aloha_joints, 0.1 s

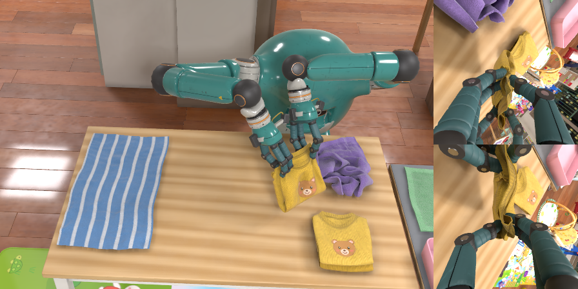R joints 149 85 -82 101 117 -75 15, 566 -163 952, 30 42 -86, 72 49 49, 3, tips 0 -12 144, 12 5 147, -12 10 146. L joints 166 29 -87 85 -83 100 122, 510 -82 957, 52 18 -84, 67 53 53, 2, tips 0 12 145, 12 -6 147, -12 -8 146. Torso joints 221. Base. Camera 1581 -403 1993, -73 5 -68, 5 100 2
[2.893, 0.504, -1.512, 1.483, -1.449, 1.739, 2.134, 0.01, 0.000, 0.012, 0.145, 0.012, -0.006, 0.147, -0.012, -0.008, 0.146, 2.608, 1.483, -1.428, 1.771, 2.039, -1.314, 0.264, 0.02, 0.000, -0.012, 0.144, 0.012, 0.005, 0.147, -0.012, 0.010, 0.146, 0.221, 0.000, 0.000, 0.000]

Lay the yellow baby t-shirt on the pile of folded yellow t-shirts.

[2.878, 0.571, -1.519, 1.549, -1.501, 1.706, 2.062, 0.00, 0.000, -0.022, 0.124, 0.012, 0.022, 0.131, -0.012, 0.017, 0.132, 2.614, 1.463, -1.433, 1.796, 1.977, -1.263, 0.373, 0.00, 0.000, 0.016, 0.126, 0.012, -0.021, 0.130, -0.012, -0.014, 0.133, 0.221, 0.000, 0.000, 0.000]
